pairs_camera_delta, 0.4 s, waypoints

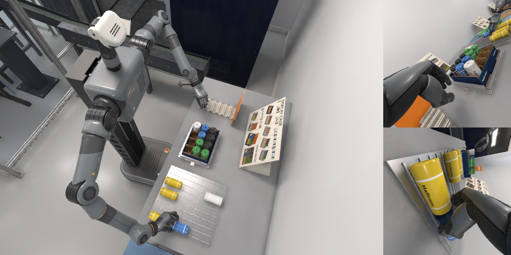R -101 524 1134, 59 58 56, 36 -81 46, 44, tips 16 16 124, 26 76 125, 6 77 125, -13 40 66. L 66 -146 1387, 20 76 62, -47 -49 74, 20, tips 17 -29 123, 25 -65 124, 6 -65 124, -13 -40 66. Base. Camera 1275, 2 -48 -88

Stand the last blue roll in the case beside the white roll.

R: position x=+0 y=-1 z=-3 rotation rx=-0.1 ry=+0.3 rz=+0.6 grip=-18 thumb thumb_x=+4 thumb_y=+36 thumb_z=-11 index index_x=-1 index_y=-17 index_z=-3 middle middle_x=+0 middle_y=-18 middle_z=-6 ring ring_x=+0 ring_y=+0 ring_z=-5 | L: position x=+0 y=+0 z=+0 rotation rx=+0.3 ry=+0.2 rz=+0.6 thumb thumb_x=+0 thumb_y=+0 thumb_z=+0 index index_x=+0 index_y=+0 index_z=+0 middle middle_x=+0 middle_y=+0 middle_z=+0 ring ring_x=+0 ring_y=+0 ring_z=+0 | base forward=+0 left=+0 turn_left=-0.1
